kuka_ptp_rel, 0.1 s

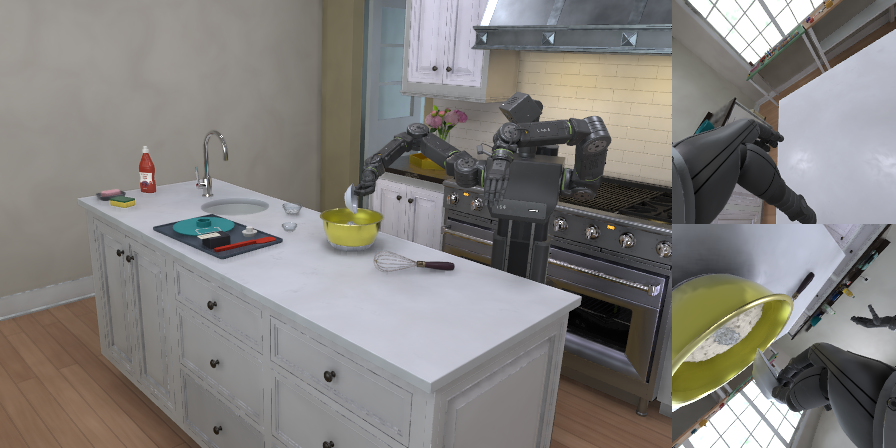R joints 59 131 -77 118 23 20 -23, 380 -555 196, 86 -48 -14, 45 86 -23, 0, tips 15 37 103, 18 48 105, 6 47 103, -8 36 47, -18 35 43. L joints 134 6 -116 76 104 -68 66, 571 -34 275, 0 0 -100, -100 0 0, 81, tips 13 10 103, 18 -89 104, 3 -90 105, -11 -90 102, -24 -88 86. Torso joints 701. Base. Camera 2339 239 711, -87 -39 -29, -41 91 2

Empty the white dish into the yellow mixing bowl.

R: PTP_REL {A1 -1.21, A2 -0.23, A3 0.04, A4 -3.15, A5 2.31, A6 4.07, A7 4.89}
